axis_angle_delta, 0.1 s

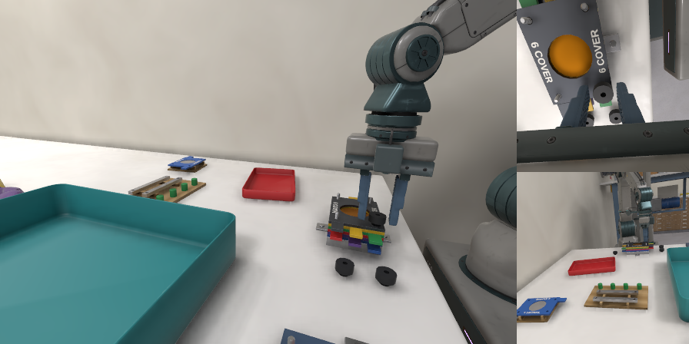R 337 127 66, -1 0 -100, -99 14 1, 33. Base. Camera 416 521 231, 28 -92 -28, -96 -29 2

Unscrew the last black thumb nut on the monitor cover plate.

position: 0.0 0.0 0.1; rotation: -0.01 -0.02 -1.00 25.9
base: 0.0 0.0 0.0
